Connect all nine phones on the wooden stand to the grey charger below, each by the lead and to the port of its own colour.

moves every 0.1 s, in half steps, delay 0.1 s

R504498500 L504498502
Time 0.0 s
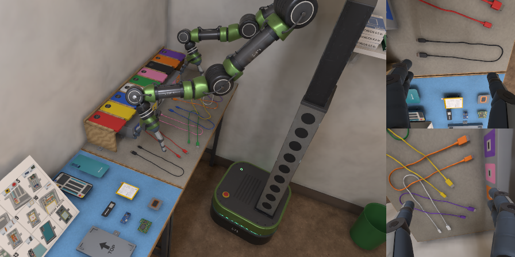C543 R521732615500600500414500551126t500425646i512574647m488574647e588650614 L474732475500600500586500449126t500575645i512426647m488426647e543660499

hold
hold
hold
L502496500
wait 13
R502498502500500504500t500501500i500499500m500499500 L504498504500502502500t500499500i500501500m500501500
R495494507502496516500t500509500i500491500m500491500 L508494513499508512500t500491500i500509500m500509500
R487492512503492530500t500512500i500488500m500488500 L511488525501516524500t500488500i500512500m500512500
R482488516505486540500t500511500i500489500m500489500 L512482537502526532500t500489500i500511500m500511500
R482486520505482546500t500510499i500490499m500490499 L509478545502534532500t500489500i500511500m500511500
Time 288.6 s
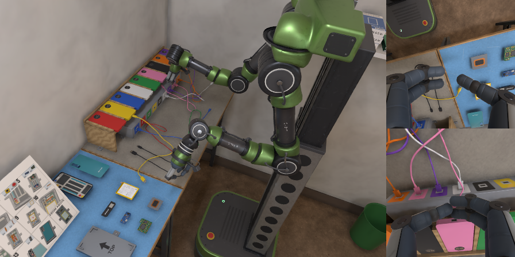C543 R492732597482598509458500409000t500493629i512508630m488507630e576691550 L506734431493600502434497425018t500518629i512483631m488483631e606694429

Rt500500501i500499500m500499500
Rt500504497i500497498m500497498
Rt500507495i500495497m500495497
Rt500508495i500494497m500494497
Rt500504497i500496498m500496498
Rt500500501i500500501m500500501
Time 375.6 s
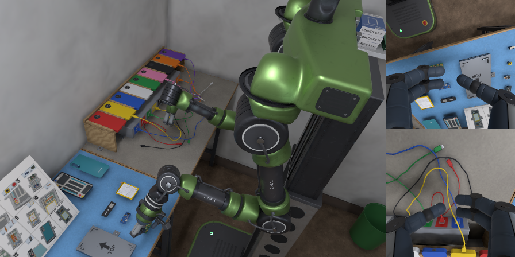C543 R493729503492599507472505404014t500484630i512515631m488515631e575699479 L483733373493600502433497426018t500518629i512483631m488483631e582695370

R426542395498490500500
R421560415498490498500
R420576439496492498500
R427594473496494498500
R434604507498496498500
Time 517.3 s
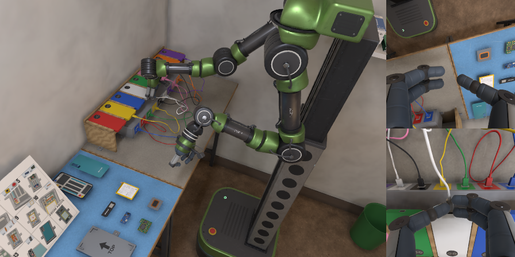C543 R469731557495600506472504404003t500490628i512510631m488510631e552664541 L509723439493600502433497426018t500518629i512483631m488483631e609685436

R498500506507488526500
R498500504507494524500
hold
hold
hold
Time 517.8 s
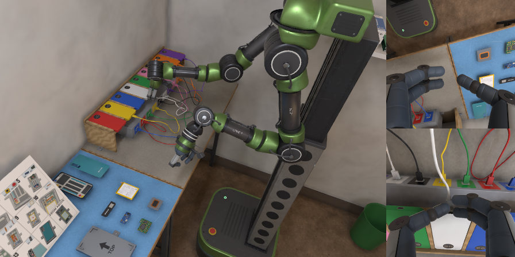C543 R469731557483598509477505403003t500490628i512510631m488510631e560670541 L509723439493600502433497426018t500518629i512483631m488483631e609685436

hold
R496496502502500506500
R496496502502500510500
R496498502504500512500
R496498502503500514500
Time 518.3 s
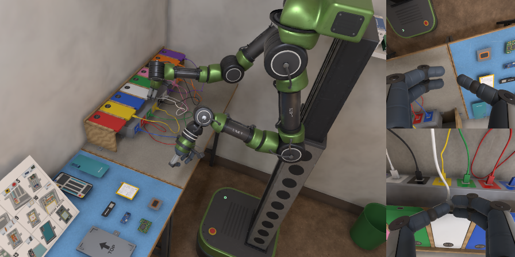C543 R469732557480597510477505403003t500490628i512510631m488510631e562672541 L509723439493600502433497426018t500518629i512483631m488483631e609685436

R496496502504500510500
hold
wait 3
R498496502t500511493i500490495m500491495
R500496502t500499500i500499500m500499500
Rt500498500i500501500m500501500
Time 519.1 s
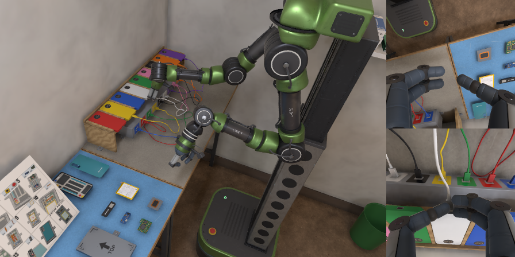C543 R469732557476596511477505403003t500490629i512510631m488510631e564673540 L509723439493600502433497426018t500518629i512483631m488483631e609685436

R502498500t500497500i500503500m500503500
R514502499500504504500t500496500i500505500m500505500
R522502497498506506500t500495500i500506500m500507500
R530504495498508508500t500496501m500504500
R530504493498508508500i500502500
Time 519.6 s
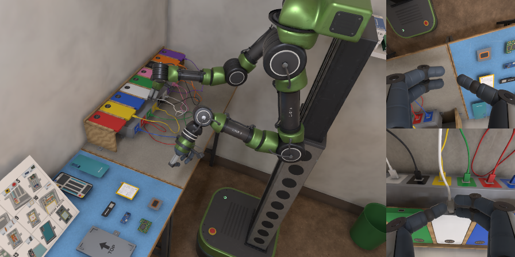C543 R471732557473596511474504404014t500485629i512516631m488516631e568676541 L509724439493600502433497426018t500518629i512483631m488483631e609685436

R532506493498508508500
R528504495496508508500t500499500i500500499
R522504497
hold
R506500500500502502500
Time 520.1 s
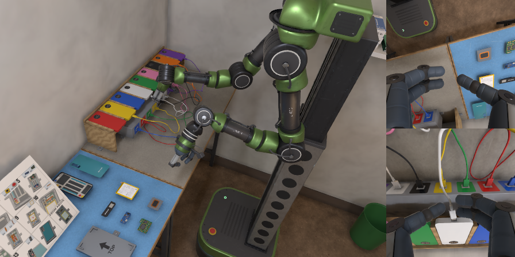C543 R476733556470595511469501405016t500483629i512516630m488516631e573679541 L509724439493600502433497426018t500518629i512483631m488483631e609685436

hold
hold
hold
R500500498506490506500
R498500496510482510500
R496502496513476515500
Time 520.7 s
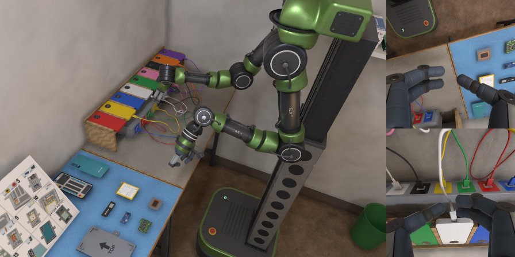C543 R475733556467594512471502404016t500483629i512516630m488516631e575680540 L509724439493600502433497426018t500518629i512483631m488483631e609685436

R496502496515476517500
R496502496515474517500
R496502496515476517500
R494502494510482512500
R494502494
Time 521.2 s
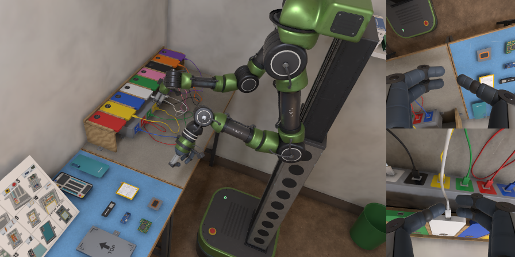C543 R474734555456588514487510401016t500483629i512516630m488516631e583683540 L509723439493600502433497426018t500518629i512483631m488483631e609685436

hold
hold
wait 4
R500498500
R498498502
hold
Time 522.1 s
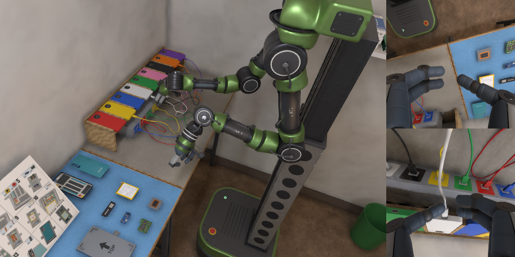C543 R473734554453587514490511401016t500483629i512516630m488516631e583683540 L509723439493600502433497426018t500518629i512483631m488483631e609685436

hold
hold
R500498500
hold
R498498500
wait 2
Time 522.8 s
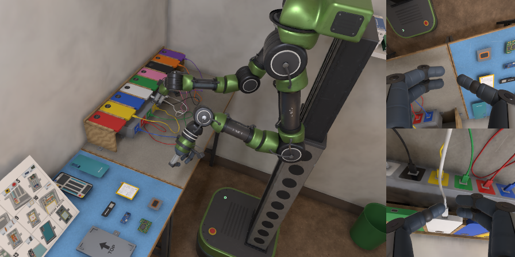C543 R472734554453587514490511401016t500483629i512516630m488516631e582683540 L509723439493600502433497426018t500518629i512483631m488483631e609685436

Rt500499501
hold
R500494500498500492500
R500492500497500484500
R498488500495500476500
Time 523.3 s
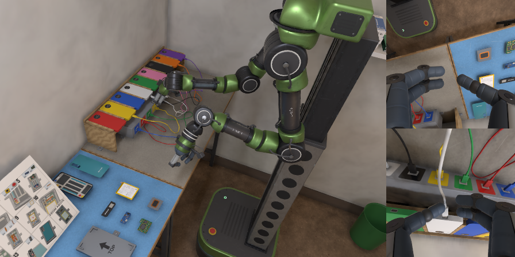C543 R472734554455588514490510401016t500483630i512516630m488516631e580682540 L509723439493600502433497426018t500518629i512483631m488483631e609685436

R498488500495500474500
R498488500493500472500
R498488500493500472500
R496486500493500472500
R496486500493500474500t500501500
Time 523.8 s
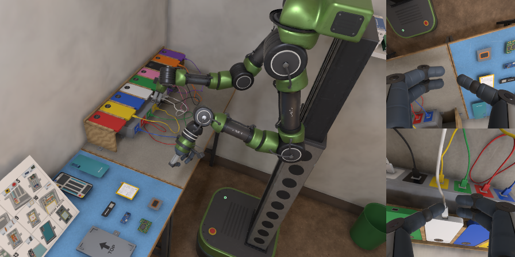C543 R473732554473596510491508401017t500482630i512516630m488516631e571678540 L509723439493600502433497426018t500518629i512483631m488483631e609685436

hold
hold
hold
R498498500500498498500
Rt500500499
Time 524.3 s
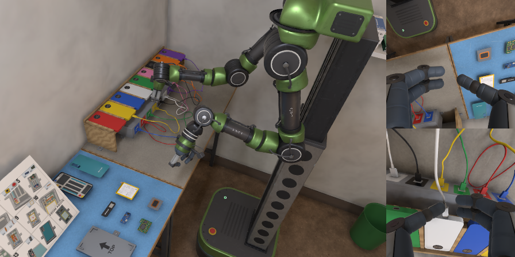C543 R473731554482598508491506401016t500483630i512516630m488516631e567675540 L509723439493600502433497426018t500518629i512483631m488483631e609685436

R498498500
hold
hold
R496496498500510502500
R494498496500520502500
